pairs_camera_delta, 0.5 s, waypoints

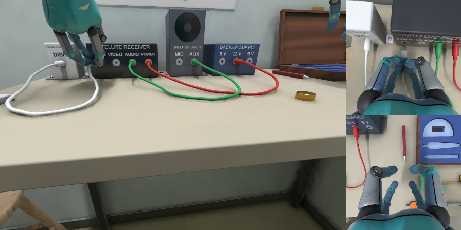R 334 -164 296, -6 65 76, 78 50 -37, 38, tips 0 -26 123, 26 0 123, 0 26 123, -26 0 123. L -174 -122 337, -11 53 84, 57 -66 49, 0, tips 0 5 120, 5 0 120, 0 -9 122, -10 0 122. Base. Head -3 23. Camera 72, 0 -92 -39

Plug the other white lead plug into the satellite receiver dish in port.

R: position x=+0 y=+0 z=+0 grip=+1 thumb thumb_x=+0 thumb_y=+0 thumb_z=+0 index index_x=+0 index_y=+0 index_z=+0 middle middle_x=+0 middle_y=+1 middle_z=+0 ring ring_x=+0 ring_y=+0 ring_z=+0 | L: position x=-2 y=-5 z=+12 rotation rx=+0.3 ry=-0.2 rz=+0.0 grip=-1 thumb thumb_x=+0 thumb_y=-16 thumb_z=-12 index index_x=-24 index_y=+0 index_z=-18 middle middle_x=+0 middle_y=+28 middle_z=-22 ring ring_x=+28 ring_y=+0 ring_z=-22 | base forward=+0 left=+0 turn_left=+0.0
